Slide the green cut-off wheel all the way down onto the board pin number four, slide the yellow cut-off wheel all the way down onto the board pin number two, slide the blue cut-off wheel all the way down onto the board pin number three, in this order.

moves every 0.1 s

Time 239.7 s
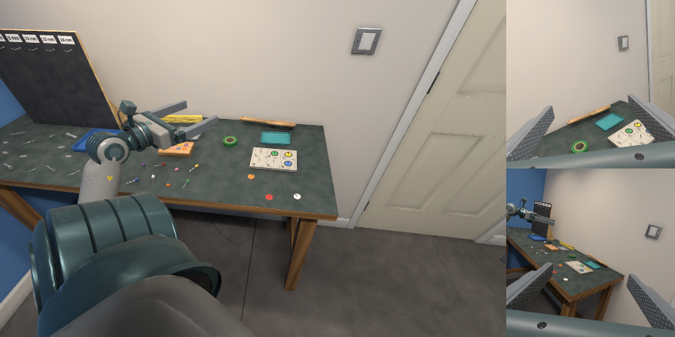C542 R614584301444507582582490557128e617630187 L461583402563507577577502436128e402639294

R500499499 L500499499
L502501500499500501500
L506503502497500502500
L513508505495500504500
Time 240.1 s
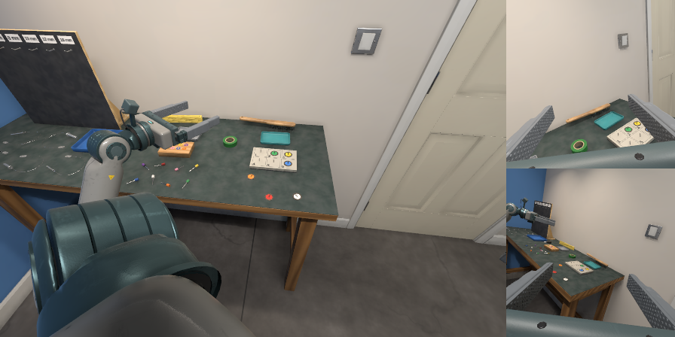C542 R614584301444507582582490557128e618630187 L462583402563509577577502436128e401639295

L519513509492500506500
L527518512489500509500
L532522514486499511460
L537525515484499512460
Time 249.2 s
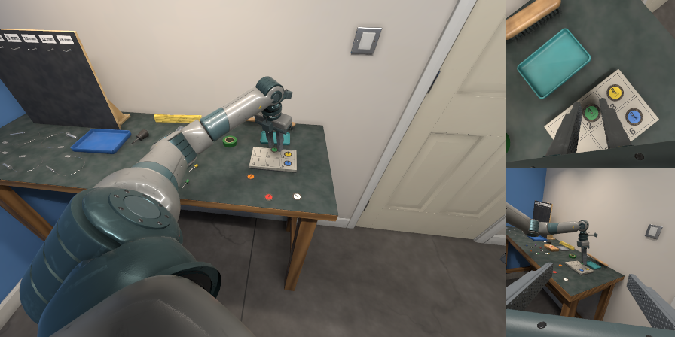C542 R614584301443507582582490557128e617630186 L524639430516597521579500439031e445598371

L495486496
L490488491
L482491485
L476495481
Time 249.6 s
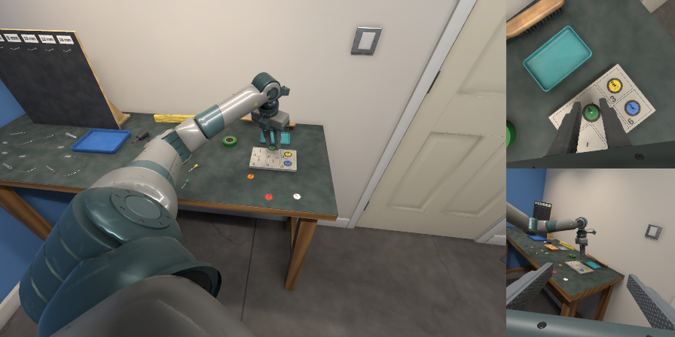C542 R614584301443507582582490557128e617630186 L520635427516596521580500439031e441597371

L472499478
L472502477
L474505479e470498490
L480507483
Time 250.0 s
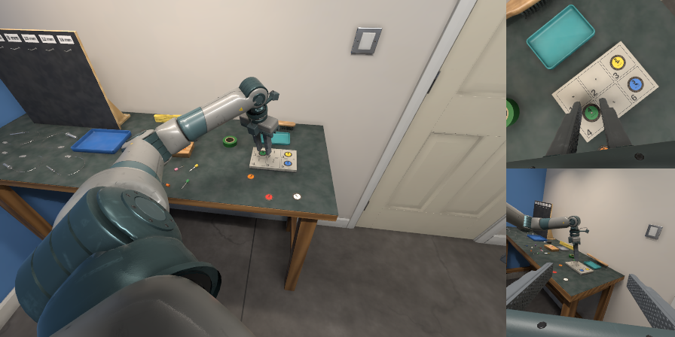C542 R614584301443507582582490557128e617630187 L511636420516596521579500439031e428595368

L487507489
L493506494
hold
hold
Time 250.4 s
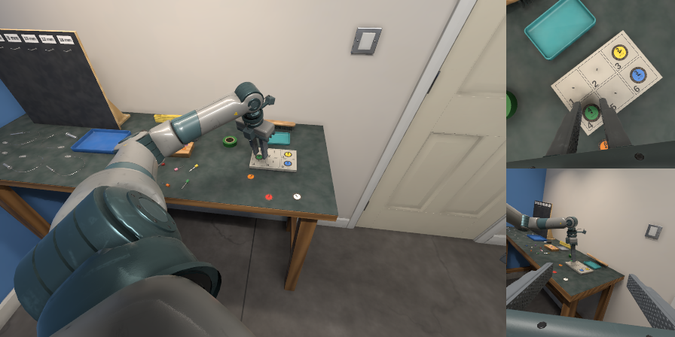C542 R614584301443507582582490557128e617630187 L508639418516597520579500439031e424595366

hold
L500499498
L500500498
L499501498
L499502499
L499502499
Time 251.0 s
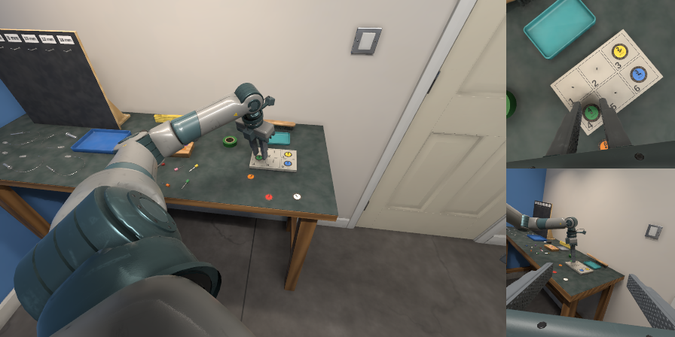C542 R614584301443507582582490557128e617630187 L508639418516597520579500439031e424595366

L500502499
L500502499
L500503499
L500504499
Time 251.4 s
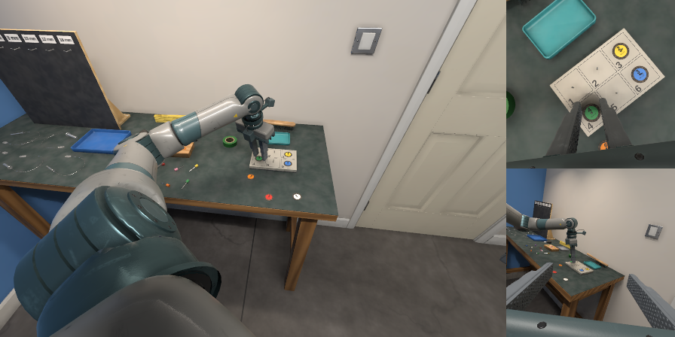C542 R614584301444507582582490557128e617630187 L508641418516597520579500439031e424596366

L500505498
L500505498
L500505498
L500504499
